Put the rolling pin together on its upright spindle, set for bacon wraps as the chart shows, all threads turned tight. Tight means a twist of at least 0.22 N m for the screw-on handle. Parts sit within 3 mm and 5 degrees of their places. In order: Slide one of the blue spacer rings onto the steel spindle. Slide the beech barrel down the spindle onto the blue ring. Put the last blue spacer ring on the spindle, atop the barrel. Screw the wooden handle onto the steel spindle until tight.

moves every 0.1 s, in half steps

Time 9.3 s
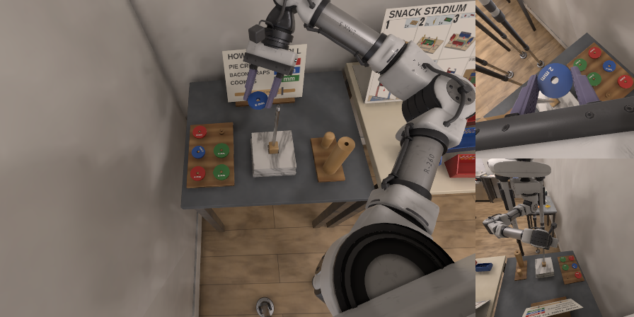C565 R508620340469572438411500545048e590599319

R576484443498492499500e569444444
R559502455e555456451
R537510474500496500500e534478467
R518510491
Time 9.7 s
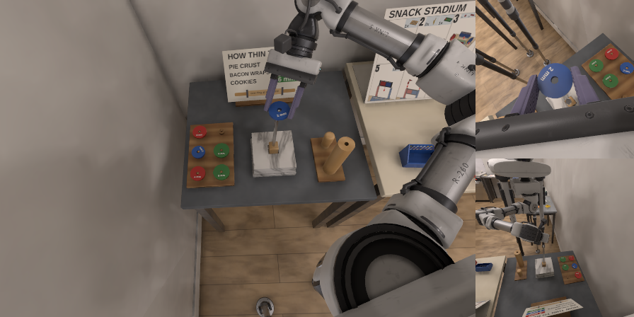C565 R519620332471572436409500542048e601590310

R505504498
hold
hold
hold
R499502520499500502500
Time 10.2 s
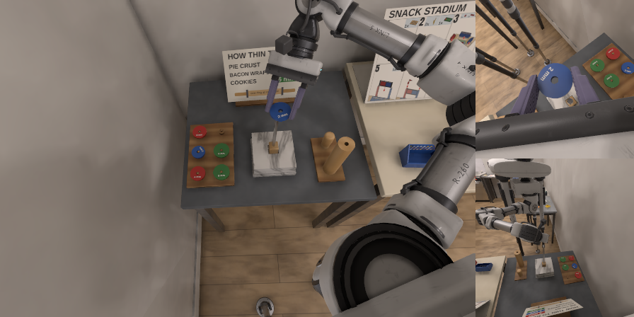C565 R519620332471572436409500541048e602590309

R500506538497500501500
R499518544497500501500
R498526537497500501500e481500517
R501524521e490484506
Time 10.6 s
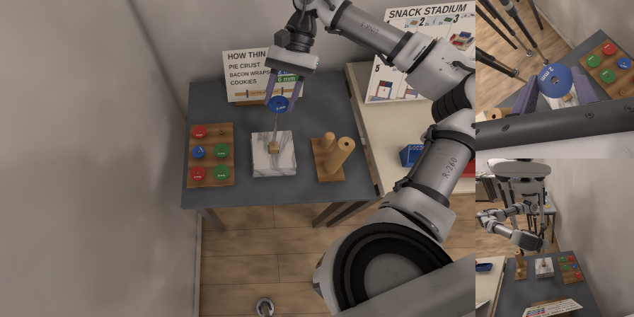C565 R519624340470570434409500541048e598591313

R501516507e498482499
R500516500e500498500
R500518500e504504497
hold
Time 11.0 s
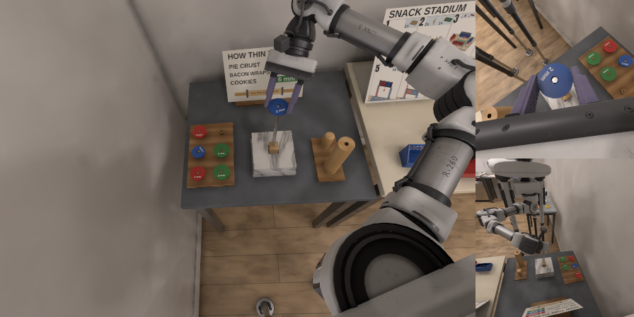C565 R519627340470570435409500541048e597590313

R500504500
hold
hold
R500522500
R500546500
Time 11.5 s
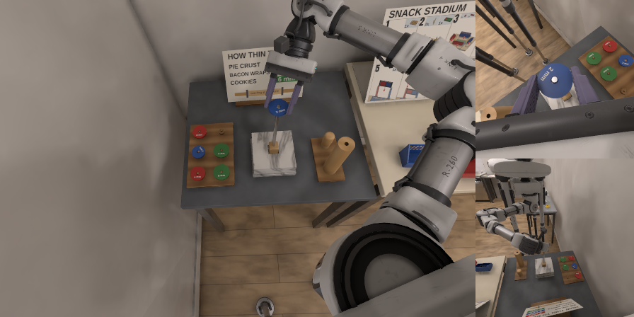C565 R519629340470570435409500541048e597591313

R502570501
R502586501
R502594501
R500596500e496542503
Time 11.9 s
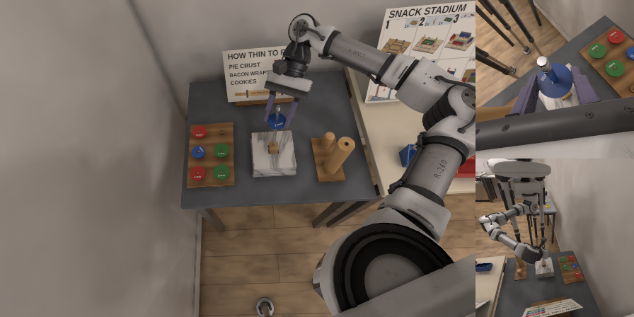C565 R519645340470569434409500541048e598600313

R500596500e494538504
R502596501
R502594501
R502590501
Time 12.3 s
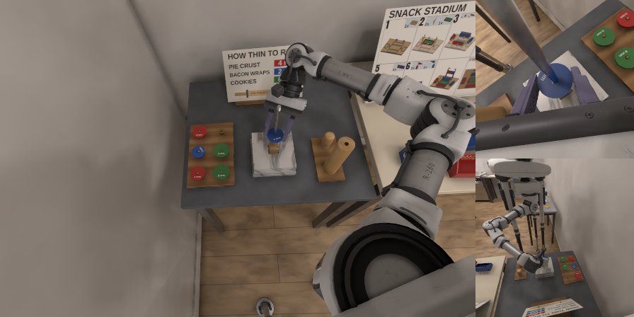C565 R519665340470569434409500541048e596609314

R500574500
R500556500
R502536501
R502522501500500500512
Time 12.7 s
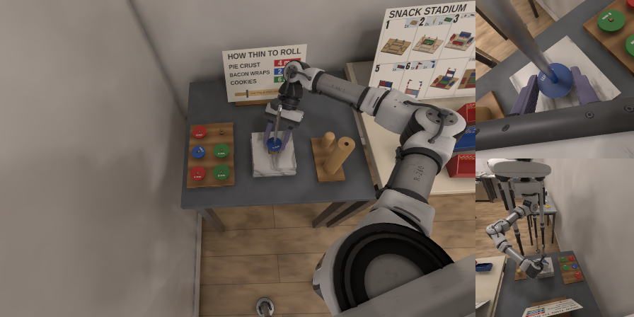C565 R519677340470569435409500542048e595616314

R502510501
R502508501
R500506500
hold
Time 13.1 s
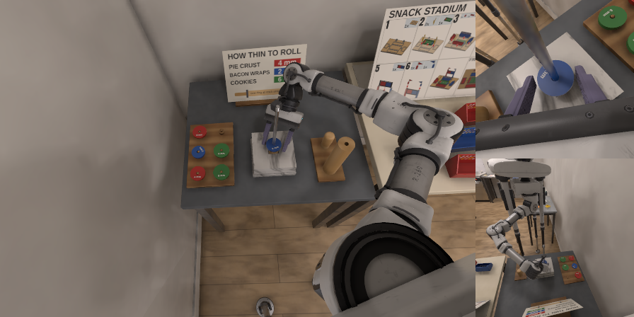C565 R519679340470569434409500542060e595617314

hold
hold
hold
R506482514
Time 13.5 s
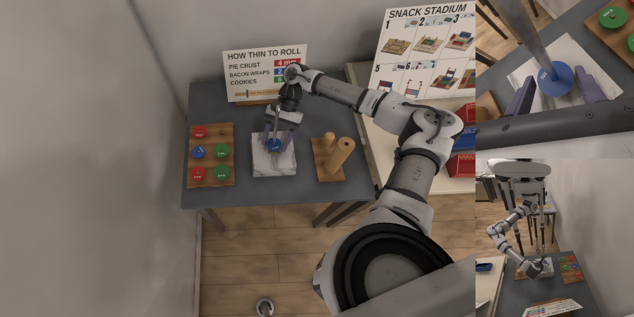C565 R519679340470569435409500541060e595617314

R515464529
R523450540505504498500
R529444536512506494500
R540440517520512490500
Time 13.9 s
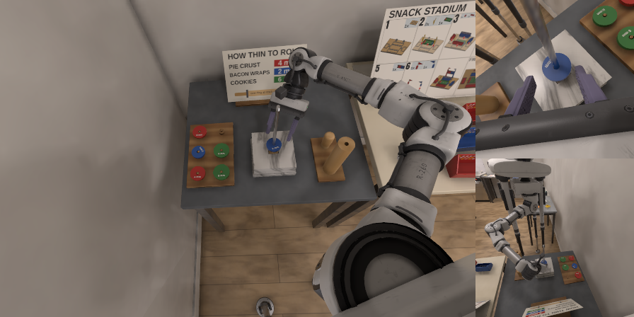C565 R523670347470572438410500544060e596611314

R548440497527514486500
R558444481530516483500e570428438
R559446475528516483500e564428431
R562452472528516483500e558430426
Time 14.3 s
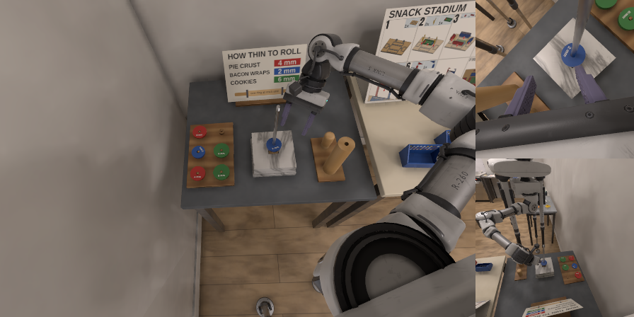C565 R534658345473586457415500553060e609597302

R564456469527516482500
R568460466527516482500
R570464465525516481500
R573472464526516479500
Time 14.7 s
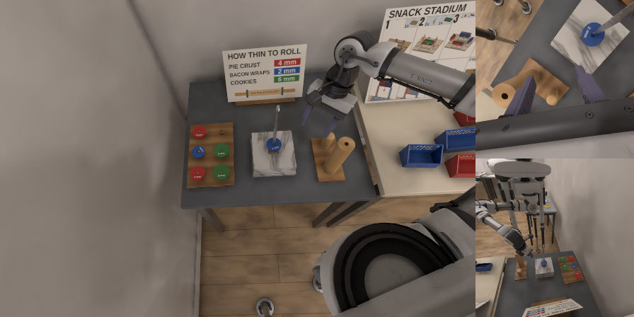C565 R548650338482596478422500563060e619584285

R576480463524516478500
R576490463524516478500
R569498467520514481500
R552502476514510485500
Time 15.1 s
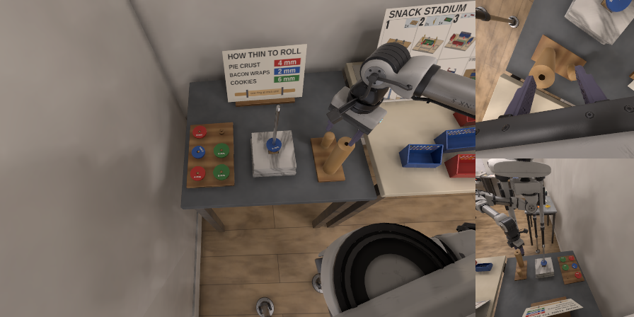C565 R563647330495600496430499571060e624576265

R534504485507506490500
R516504494504504495500
hold
hold
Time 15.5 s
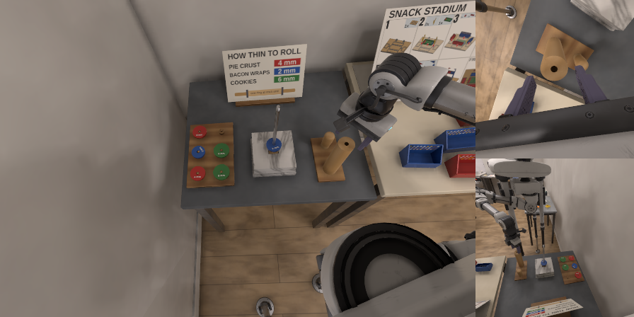C565 R568648328499600501432499573060e625574260

hold
hold
R501516498498500499497
R501532498
R501546498
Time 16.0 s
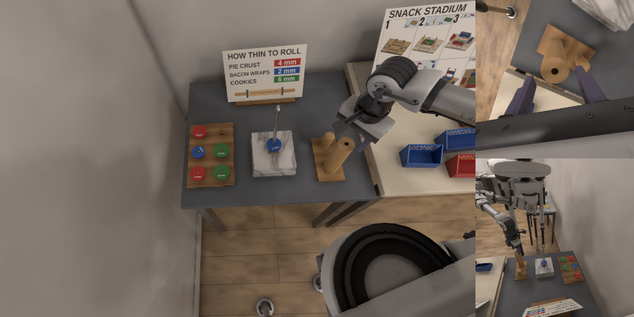C565 R568651328500600500432500573060e625576261

R500548500
R500550500
R500550500
R500542500
